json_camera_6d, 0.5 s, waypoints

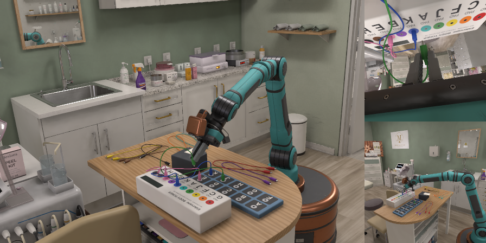R 45 133 1379, -53 82 -24, 66 21 -72, 12. Base. Camera 740, -6 -95 -32
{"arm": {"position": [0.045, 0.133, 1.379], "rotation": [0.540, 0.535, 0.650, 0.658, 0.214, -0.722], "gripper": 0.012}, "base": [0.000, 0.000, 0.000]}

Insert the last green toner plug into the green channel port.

{"arm": {"position": [0.063, 0.156, 1.360], "rotation": [0.462, 0.669, 0.582, 0.630, 0.213, -0.747], "gripper": 0.000}, "base": [0.000, 0.000, 0.000]}
